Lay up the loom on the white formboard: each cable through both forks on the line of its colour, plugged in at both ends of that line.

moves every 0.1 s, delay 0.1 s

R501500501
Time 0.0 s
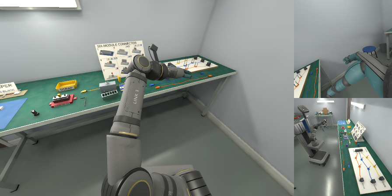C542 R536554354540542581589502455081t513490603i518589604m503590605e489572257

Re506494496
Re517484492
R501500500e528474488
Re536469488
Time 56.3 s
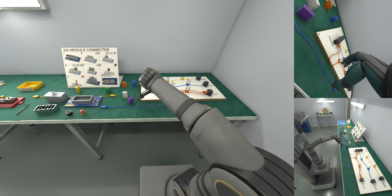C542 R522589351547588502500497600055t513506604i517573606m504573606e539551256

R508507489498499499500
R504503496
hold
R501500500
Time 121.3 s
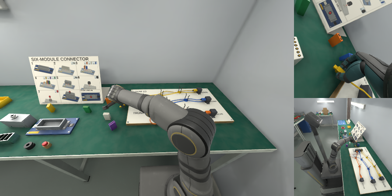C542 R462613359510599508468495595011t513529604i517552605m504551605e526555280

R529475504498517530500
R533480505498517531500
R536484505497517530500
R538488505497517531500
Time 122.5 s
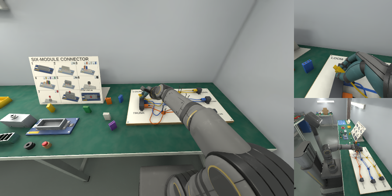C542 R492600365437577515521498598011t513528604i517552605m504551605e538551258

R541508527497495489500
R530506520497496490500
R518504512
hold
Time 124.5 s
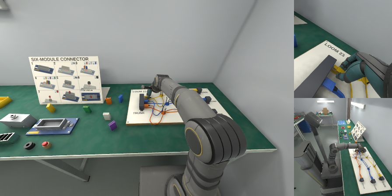C542 R502610376471596496502505600011t512528604i517552605m504551605e534552276

R496502496505501499500
R496502496503499496500
R496501497501498493500
R494499500495497490500
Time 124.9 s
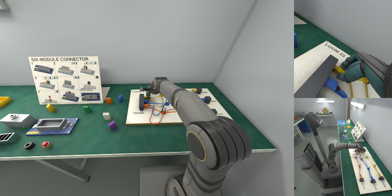C542 R500611375473596501503500600011t511528604i517552605m503552606e534552274

R493497501491498488500
R492497501496499489500
R493497499505501491500
R494497497513501494500t504519493m500491496
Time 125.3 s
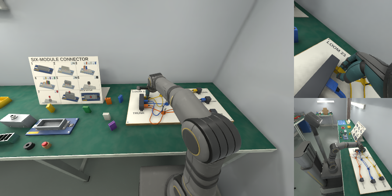C542 R500611375483598495502505600011t510529604i517552605m503552606e532553276

R494498496516501496500
R495499498508501498500
R495499500499500500500
R495499501494500501500
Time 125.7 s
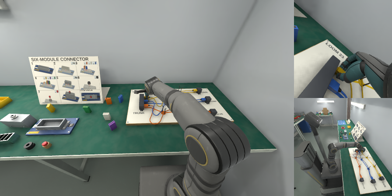C542 R499610375489599508503492600011t511529604i517552605m503552606e533552273

hold
hold
hold
hold
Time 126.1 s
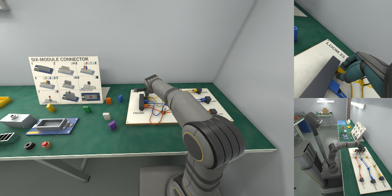C542 R499610375489599503504497600011t510529604i517552605m503552605e532552274

hold
R498500500t503510497i500494498m501495498
R499500500t500501500i500499500m500499500
R500500500t500499500i500501500m500501500
R502500500499501500500t500499500i500502500m500502500
R509499501499507501500t501499500i500502500m500502500
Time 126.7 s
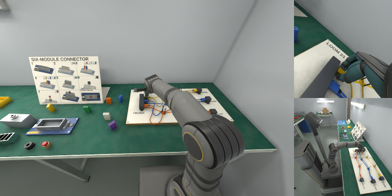C542 R499610375488599503504497600014t510526605i517553605m503553606e532552275

R516499502499513502500t501498500i500503500m500503500
R521498502499519503500t501494500i500505500m500504500
R523498502499521503500t501495500i501503500
R518499502499517503500t502497500i501501500
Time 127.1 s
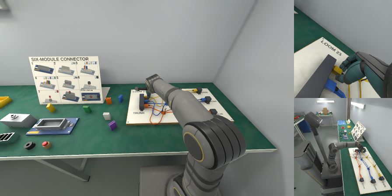C542 R503610376487599503516499599022t511523605i517557605m503557606e532552274

Rm501500499
hold
hold
R501499500
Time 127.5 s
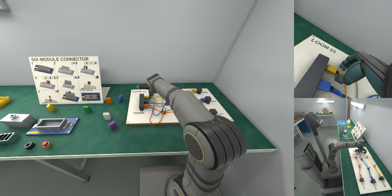C542 R506609376485599504528500596024t513521605i518558605m503557605e532552274

hold
Rt500504500i500498500m500498500
R500500500t500506500i500496500m500496500
Ri500496500
R499501500t500505500i500495500m500496500
R498501501t500505500i500495500m500496500
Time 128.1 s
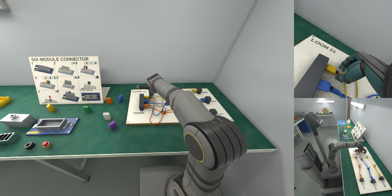C542 R506609376485599504528500596016t513526605i518554605m504554605e532552274

R498501501t500505500i500495500m500496500
R497501501t500505500i500495500m500496500
R497500500t500506500i500495500m500496500
R496500500t500501500i500495500m500495500
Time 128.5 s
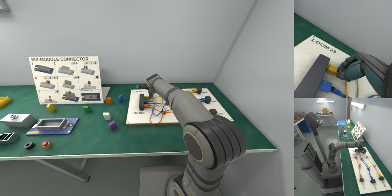C542 R505610376485599504528500596006t512531605i518549605m504550605e532552274

R494500500m500495500
R492500500i500500499m500494499
R489500500m500493499
R486500499m500493499
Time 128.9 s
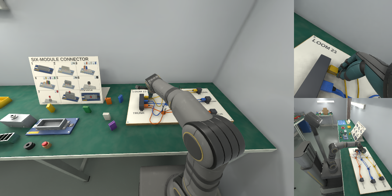C542 R504610376485599504528500596003t511530605i518546606m503546606e532552275

R485500497500499500500t503508498i500495499m500496498
R484500496t504518494i499488496m501493496
R484499497t507527488i499480492m502490493
R484499500t508527487i499479491m502487493
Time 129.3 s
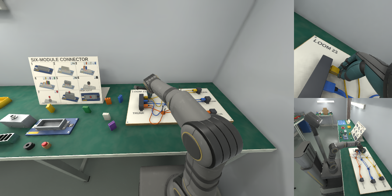C542 R503610376486599504528500596002t508533604i517549606m502547607e531553275

R485499502i500478490
R487501504
hold
hold
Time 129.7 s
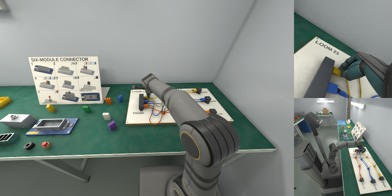C542 R501609376487599504528500596000t503538602i516548606m505546606e530553276

hold
hold
R488502496
R487503492
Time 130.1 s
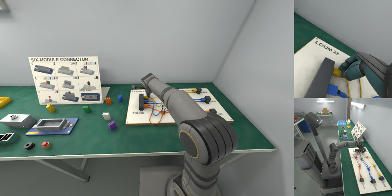C542 R501609377487599504529500596000t502538602i517547606m505546606e530553276

R486503493
R485503496
R484503498
hold
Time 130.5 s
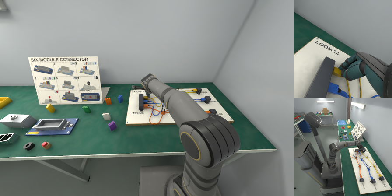C542 R500610376487599505529499596000t503539602i517548606m505547606e530553275

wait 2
R484501500
R484500502
R483500501
R483500500
